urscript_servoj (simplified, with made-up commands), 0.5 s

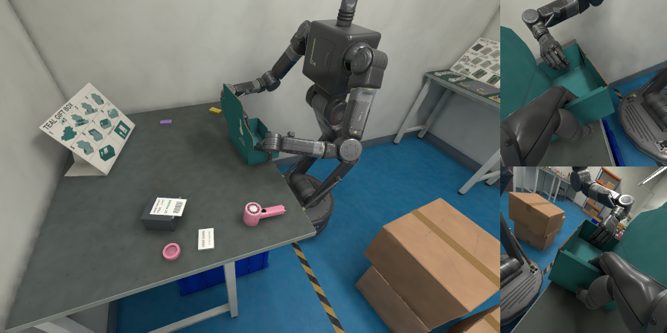R joints 23 22 -24 80 78 -90 -73, 380 -120 836, -17 18 -97, -9 97 20, 13, tips 16 35 122, 22 62 125, 4 64 124, -12 66 121, -28 64 109. L joints 16 26 -25 93 71 -84 -55, 349 125 825, -21 -9 -97, -13 99 -6, 13, tips 15 -28 125, 21 -56 126, 4 -57 126, -12 -59 122, -28 -58 109. Torso joints 390. Base. Camera 735 918 1569, -25 -69 -68, -94 33 2
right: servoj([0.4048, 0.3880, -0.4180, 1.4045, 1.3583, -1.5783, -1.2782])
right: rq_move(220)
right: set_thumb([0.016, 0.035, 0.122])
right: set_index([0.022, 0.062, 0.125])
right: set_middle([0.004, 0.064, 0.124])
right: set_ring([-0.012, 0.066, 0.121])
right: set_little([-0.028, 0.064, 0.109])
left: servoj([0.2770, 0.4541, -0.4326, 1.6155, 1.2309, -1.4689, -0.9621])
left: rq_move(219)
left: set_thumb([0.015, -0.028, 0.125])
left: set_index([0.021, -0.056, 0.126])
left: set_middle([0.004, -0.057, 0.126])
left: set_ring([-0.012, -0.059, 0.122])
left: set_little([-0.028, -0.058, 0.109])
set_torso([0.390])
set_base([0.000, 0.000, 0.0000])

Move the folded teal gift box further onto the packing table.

right: servoj([0.4557, 0.3752, -0.4945, 1.3995, 1.2705, -1.6185, -1.1635])
right: rq_move(255)
right: set_thumb([0.017, 0.059, 0.113])
right: set_index([0.020, 0.041, 0.117])
right: set_middle([0.004, 0.058, 0.122])
right: set_ring([-0.012, 0.063, 0.120])
right: set_little([-0.027, 0.061, 0.109])
left: servoj([0.2808, 0.4485, -0.4360, 1.5871, 1.2399, -1.4774, -0.9677])
left: rq_move(255)
left: set_thumb([0.016, -0.045, 0.120])
left: set_index([0.020, -0.042, 0.122])
left: set_middle([0.004, -0.050, 0.124])
left: set_ring([-0.012, -0.050, 0.122])
left: set_little([-0.028, -0.053, 0.109])
set_base([0.000, 0.000, 0.0003])
